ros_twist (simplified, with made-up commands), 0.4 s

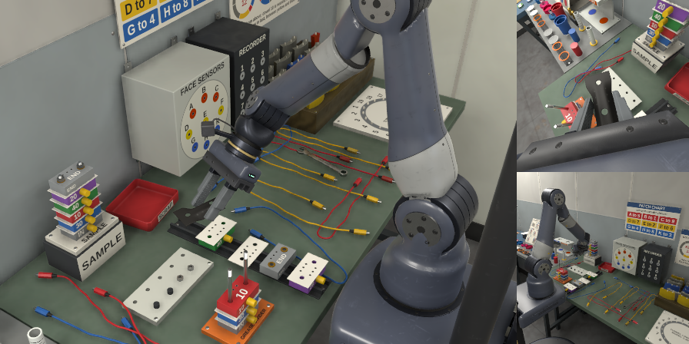R 458 110 198, 26 60 -76, 92 -39 0, 38. Base. Camera -93 826 943, 42 -69 -59, -85 -52 1

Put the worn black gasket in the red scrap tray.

twist: {linear: {x: 0.220, y: -0.088, z: 0.001}, angular: {x: -0.13, y: 0.10, z: -0.79}}
gripper: {position: 0.037}
cmd_vel: {linear: {x: 0.000, y: 0.000}, angular: {z: 0.000}}
